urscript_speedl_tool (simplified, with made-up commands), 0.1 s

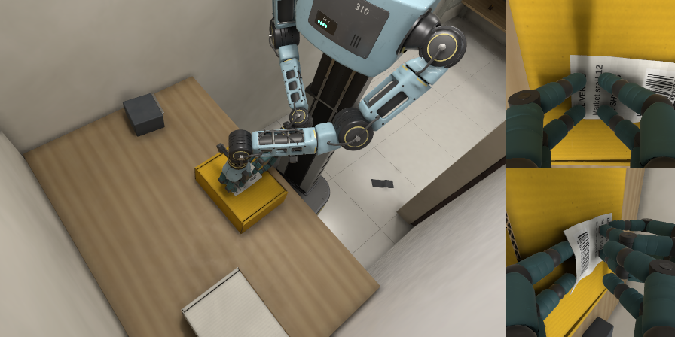R 127 1012 594, -63 57 -53, -43 -82 -37, 27, tips 18 -23 131, 19 20 131, -19 20 131, -19 -24 131. L 63 1029 541, 0 100 0, 76 1 65, 10, tips 19 15 131, 19 -12 130, -19 -13 130, -19 15 131. Base. Camera 1129, 11 86 50, 99 -12 0

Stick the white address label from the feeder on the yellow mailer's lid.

right: speedl(in_tool([0.000, -0.001, -0.004, 0.00, 0.00, 0.00]), a=5)
right: rq_move(188)
right: set_thumb([0.000, 0.000, 0.000])
right: set_index([0.000, 0.000, 0.000])
right: set_middle([0.000, 0.000, 0.000])
right: set_ring([0.000, -0.013, -0.003])
left: speedl(in_tool([0.002, 0.004, -0.002, 0.00, 0.00, 0.00]), a=5)
left: rq_move(219)
left: set_thumb([0.000, 0.000, 0.000])
left: set_index([0.000, 0.000, 0.000])
left: set_middle([0.000, 0.000, 0.000])
left: set_ring([0.000, -0.011, 0.007])
set_base([0.000, 0.000, 0.00])
